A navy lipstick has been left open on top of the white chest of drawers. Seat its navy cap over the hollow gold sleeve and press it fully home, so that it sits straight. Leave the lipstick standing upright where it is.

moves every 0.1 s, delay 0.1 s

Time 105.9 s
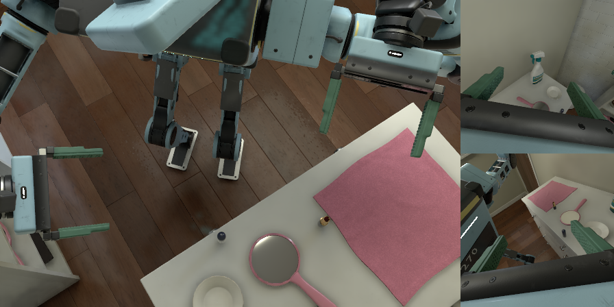C570 R452665297590540518514513402110e372694337 L548631302472536411407514534110e617666358

hold
R500497500 L500497500
R500491501e499490501 L500491501e500492502
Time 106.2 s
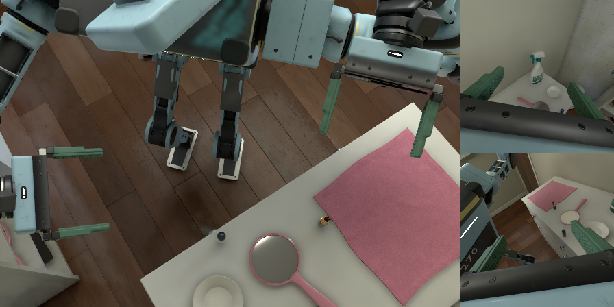C570 R452664297590540518514513402110e372694337 L548631302472536411407514534110e617666358

R500483501499500500500e499481503 L500484502499500500500e500485501
R500476501e500474503 L500477502e501478505
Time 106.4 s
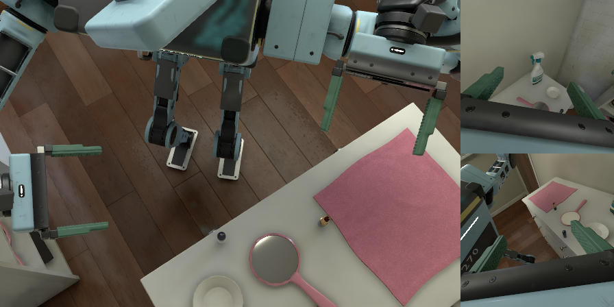C570 R452661298590540518514513402110e372693337 L548628302472536411407514534110e617664359

R500473500e501471502 L500473501e502471511
R500473500e501471502 L501473501e501471510
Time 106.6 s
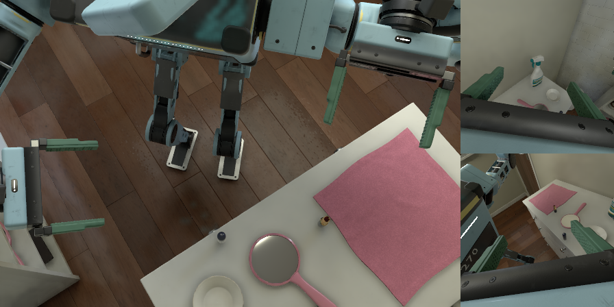C570 R452656298590540518514512402110e372687337 L548623303472536411407514534110e617659360

R500476501e501474503 L500476501e501475507
R500479500e501476504 L500479500e501478506
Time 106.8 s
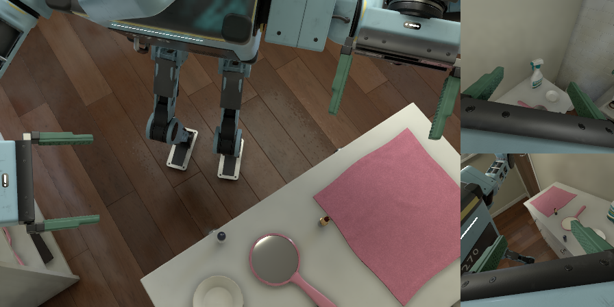C570 R452650298590540518514512402110e372680338 L548617303472536411407514534110e618652362

R500481500499500500500e501477505 L500480501499500500500e501480505
R500481501e502477506 L500480501e501481504
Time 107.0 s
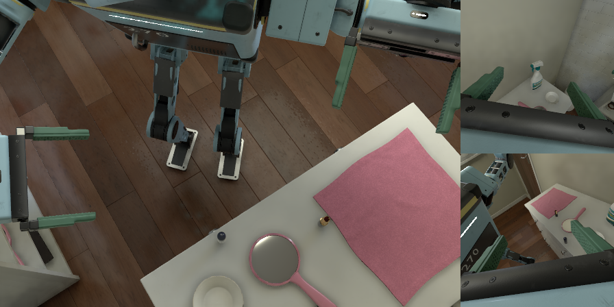C570 R452645298590540518514512402110e372675338 L548612303473535411407514534110e618647364

R500480500e502475506 L500480500e501478506
R500482499501500500500e502475507 L500482499501500500500e501477507
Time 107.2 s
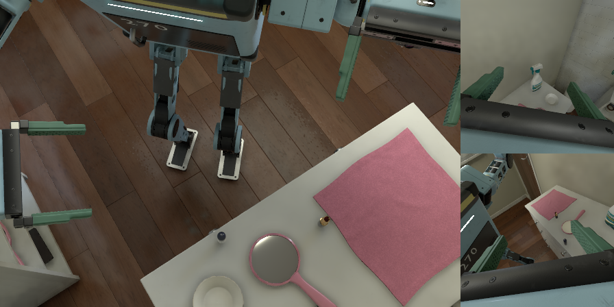C570 R452640298590540517514511402110e373670340 L548608303472535410407514534110e618642365

R500489499e503479509 L500487498e501483503
R500497498501500500500e502487508 L499496496501500500500e500492498
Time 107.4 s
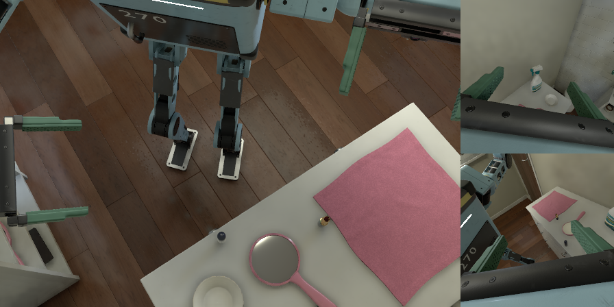C570 R452637298590540518514512402110e373664341 L548604303472535411407514534110e618637366

R500503498 L499502497501500500500
hold
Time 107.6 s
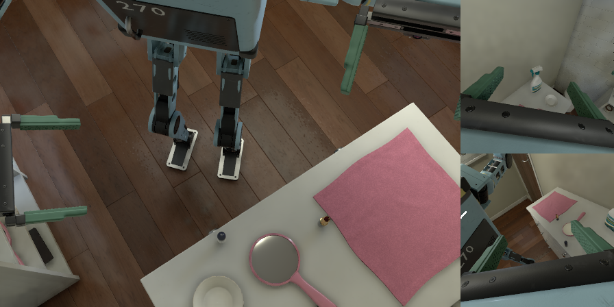C570 R452637297590540518514513402110e374661343 L548604302472536411407514534110e619635366

hold
R500497501
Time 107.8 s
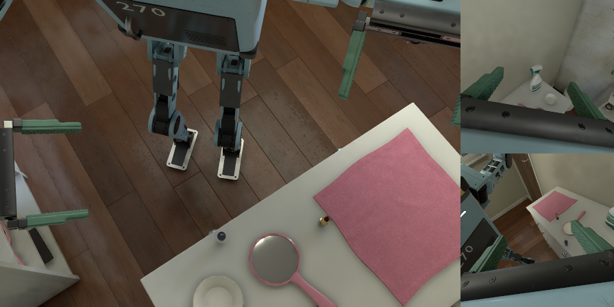C570 R452637297590540518514513402110e374661343 L548604302472537411407513534110e618636366

L500498501500500500460
L499504495500501500460
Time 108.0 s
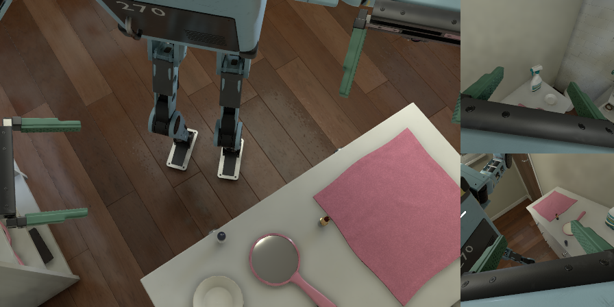C570 R452637297590540518514513402110e374661343 L548604302472536411407514534110e618635366

L498512489501502500460
L496522483503503500464e495521483
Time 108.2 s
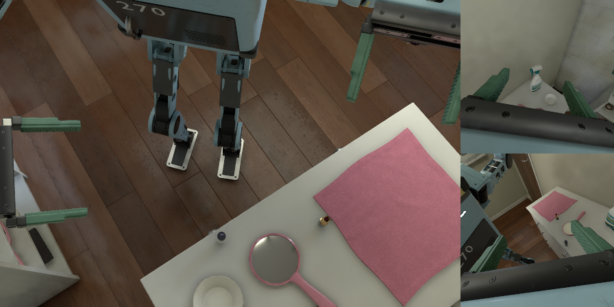C570 R452637297590540518514513402110e374661343 L547606300471537412408513536077e618639362

L494530480503503499500e494526482
L491536479503504499500
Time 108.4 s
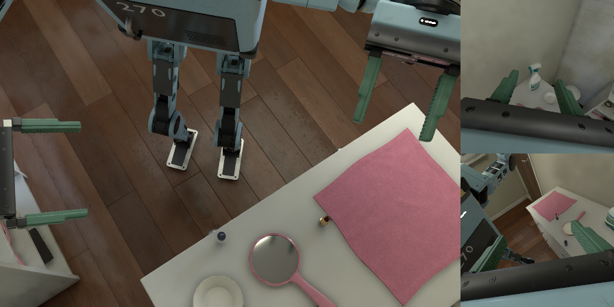C570 R452638297590540518514513402110e374661343 L546611296470539413408513538056e617641361

R500498500500500500500 L489541479504505499500
L487548480505505499500
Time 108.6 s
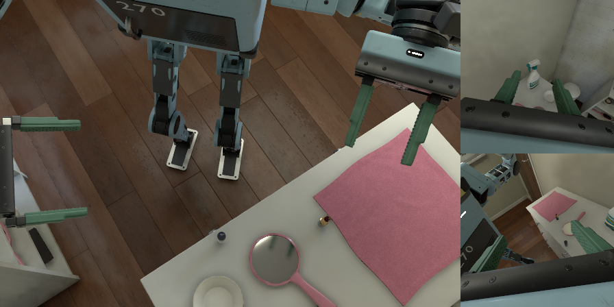C570 R452637297590540518514513402110e374661343 L544620292467541415410512541056e615649356

L486548483504505499500
L485548487504505499500
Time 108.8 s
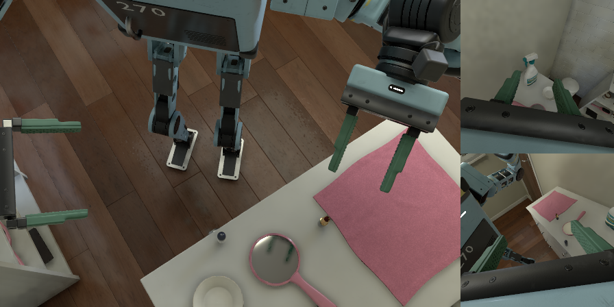C570 R452637297590540518514513402110e374661343 L541631288464545418412512545056e612658352

L484550490505505499500
L483550493505506499500
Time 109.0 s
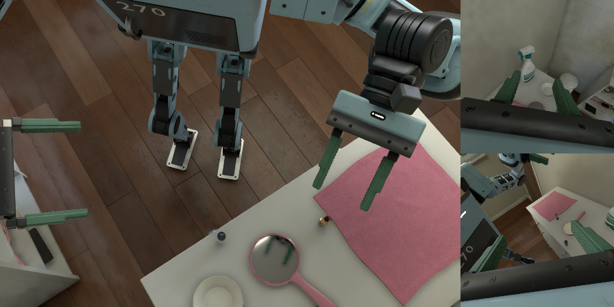C570 R452637297590540518514513402110e374661343 L537641285461548421414511549056e610667352

L483550495505506499500
L482550498505505499500
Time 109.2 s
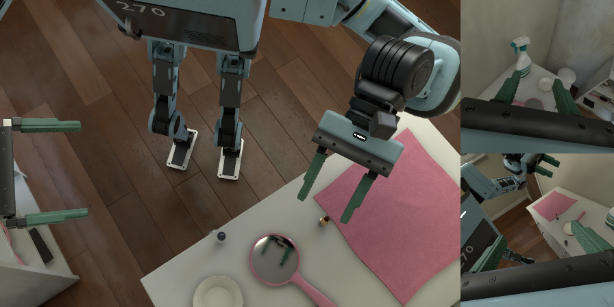C570 R452637297590540518514513402110e374661343 L533656284457552426417509554056e606677354

L481549500504505499500
L481550502504505499500
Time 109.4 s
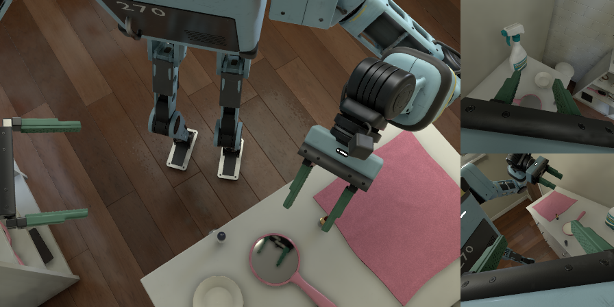C570 R452637297590540518514513402110e374661343 L530664284456554428418508557056e605680355

L481550503505505499500
L480549505505505499500
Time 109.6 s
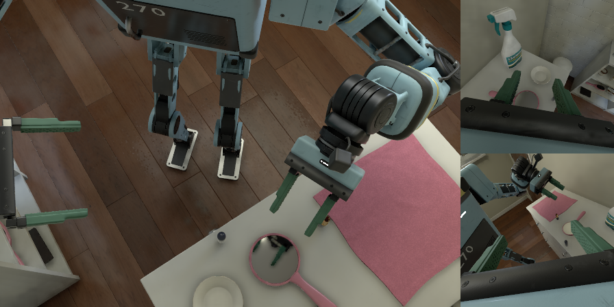C570 R452637297590540518514513402110e374661343 L525675284453557432421507560056e603686358

L480549507504506499500
L480549508504506499500
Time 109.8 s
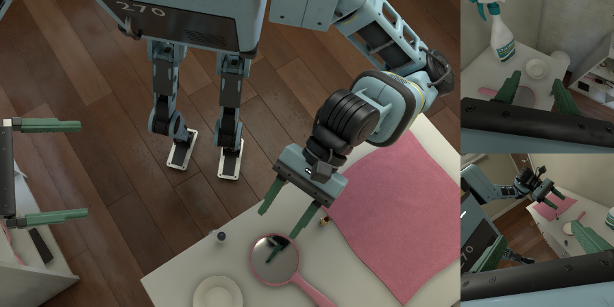C570 R452637297590540518514513402110e374661343 L520688286450560437424505565056e600693363

L480549509505505499500
L480548510505505499500
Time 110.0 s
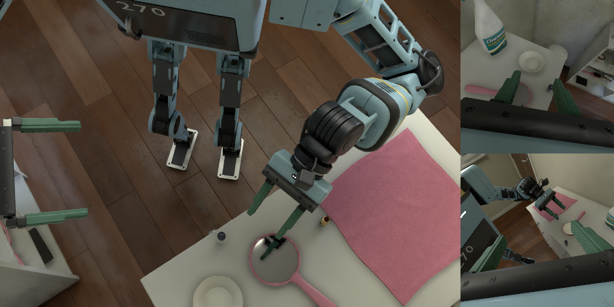C570 R452637297590540518514513402110e374661343 L515699288449562441427504568056e597697366

L480548511505505499500
L482544511504505499500
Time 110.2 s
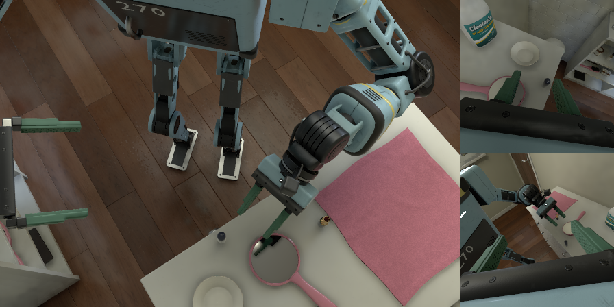C570 R452637297590540518514513402110e374661343 L512707290447564445429502570056e596699367

L484536510503503500500
L488528508502502500500
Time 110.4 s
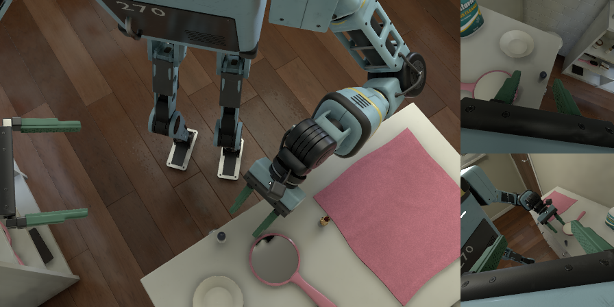C570 R452637297590540518514513402110e374661343 L508717293446566448431501573056e594702370

L492521506
L495512504
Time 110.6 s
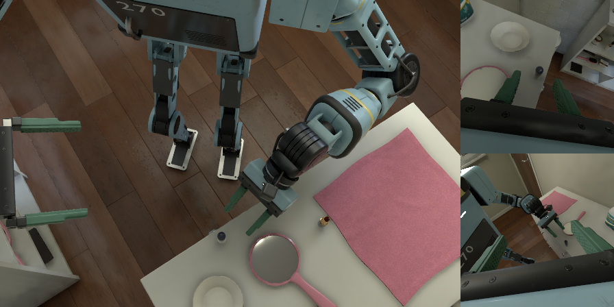C570 R452637297590540518514513402110e374661343 L505722294445567449432500574056e592704372

hold
hold
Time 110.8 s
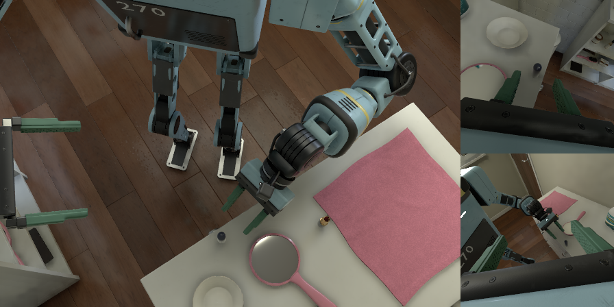C570 R452637297590540518514513402110e374661343 L505724295445567450432500574056e591706373

L500500499
hold
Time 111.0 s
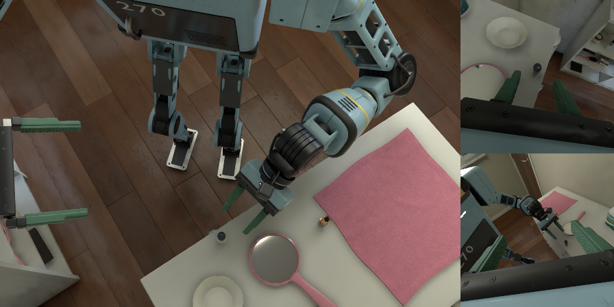C570 R452637297590540518514513402110e374661343 L505724295445567449432500574056e590706373

L499501499
L496507496
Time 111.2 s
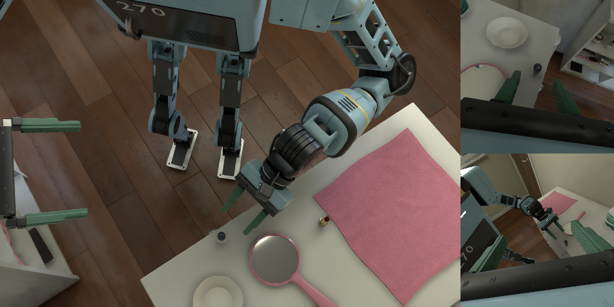C570 R452637297590540518514513402110e374661343 L504725295445567449432500574056e590706373

L491514492
L487520488
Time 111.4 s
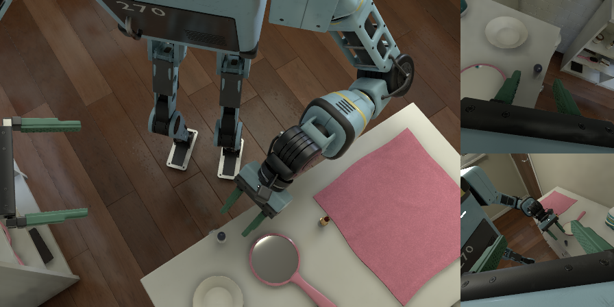C570 R452637297590540518514513402110e374661343 L502728293445567449432500574056e588708372

L485522485
L485520485
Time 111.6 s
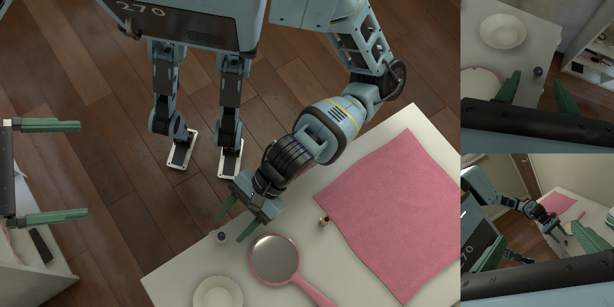C570 R452637297590540518514513402110e374661343 L500731291445567450432500574056e586709372

L487517488
L491512491
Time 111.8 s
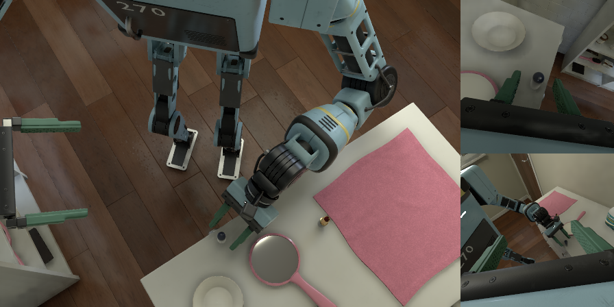C570 R452637297590540518514513402110e374661343 L497736288445567450432500574056e582711370

L494507494
hold
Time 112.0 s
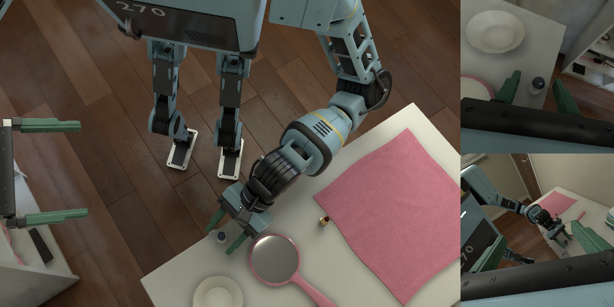C570 R452637297590540518514513402110e374661343 L495738286445567450432500574056e579713369

hold
hold
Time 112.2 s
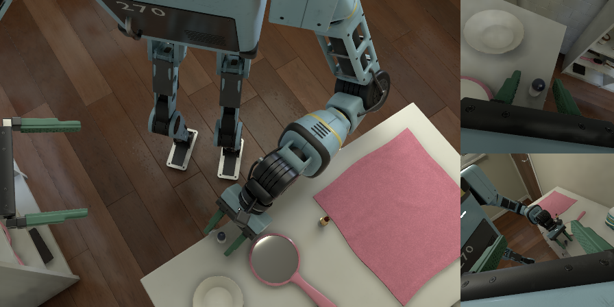C570 R452637297590540518514513402110e374661343 L494738286445567450432500574056e578713368

hold
hold
